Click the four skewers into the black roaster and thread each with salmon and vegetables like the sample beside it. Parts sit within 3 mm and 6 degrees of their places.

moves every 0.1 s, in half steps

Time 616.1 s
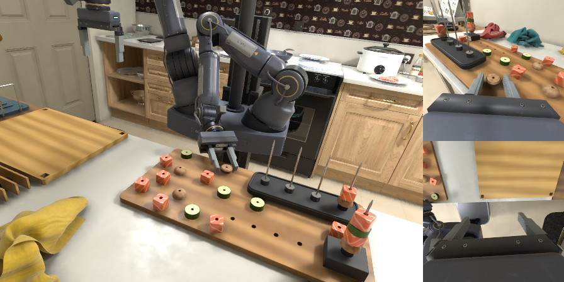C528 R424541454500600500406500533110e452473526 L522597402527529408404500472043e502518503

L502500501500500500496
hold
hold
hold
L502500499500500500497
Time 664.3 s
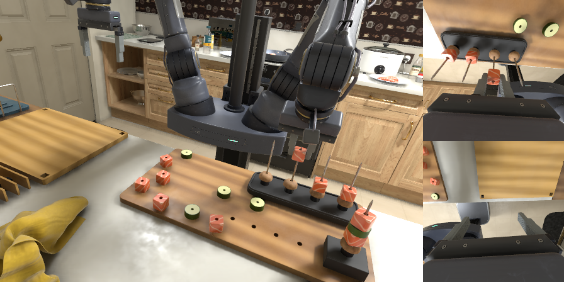C528 R424541454500600500406500533110e453473526 L560571383515592537408500539027e581481425

L500564500
L501558502e498520473
L501548502
L501536502
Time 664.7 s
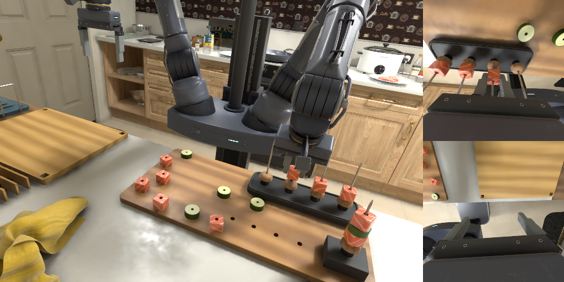C528 R424541454500600500406500533110e453473526 L560584383515592537408500539027e580485420

L501520502500500500512
L501508502
hold
hold
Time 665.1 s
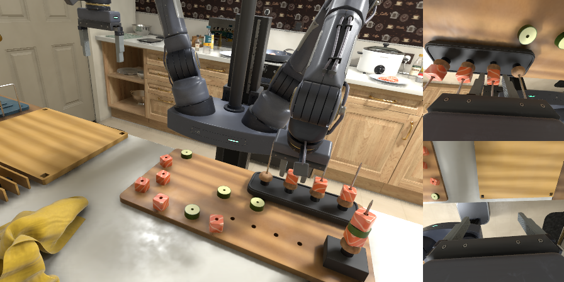C528 R424541454500600500406500533110e453473526 L560586383515591538408500539039e579486418

hold
hold
L497486490
L491472478
L484464467
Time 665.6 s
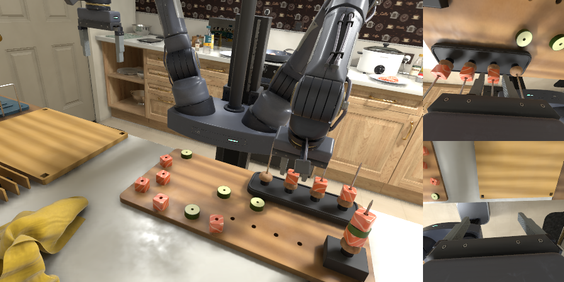C528 R424541454500600500406500533110e453473526 L559582380515591537408500539039e579486418

L473462458500498500500
L450476453500490500500
L425494447500480500500
L409512448500474500500
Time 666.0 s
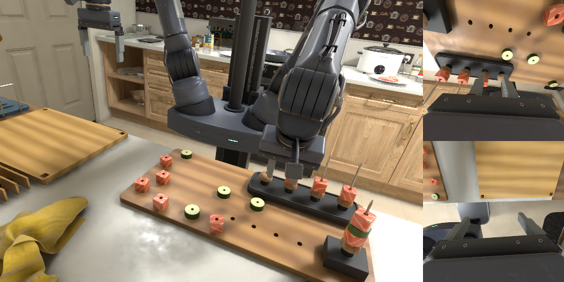C528 R424541454500600500406500533110e453473526 L546578369512591539404500529039e572492412

L403522450498472501500
L402528453498470501500
L405532456500470500500
L410536458500472500500
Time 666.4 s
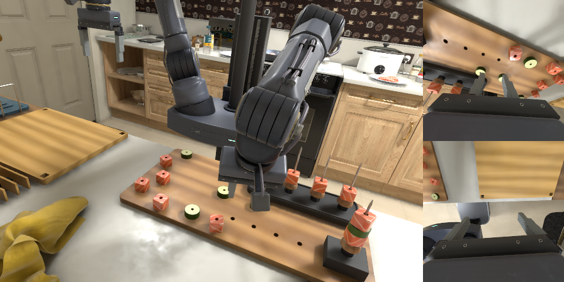C528 R424541454500600500406500533110e453473527 L525585358503591541400500508039e558506402

L422536463498476501500
L444530475498482501500
L469522487498490501500
L490512495
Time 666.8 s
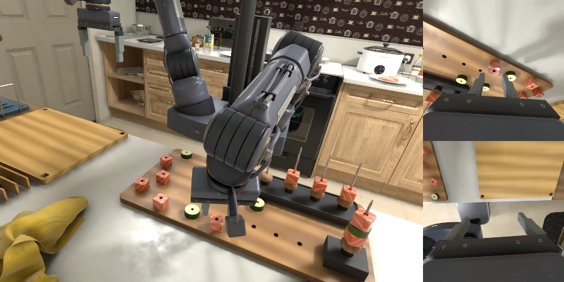C528 R424541454500600500406500533110e453473527 L514591353499592540400500497039e550519398

hold
L502498501501500502500
hold
hold
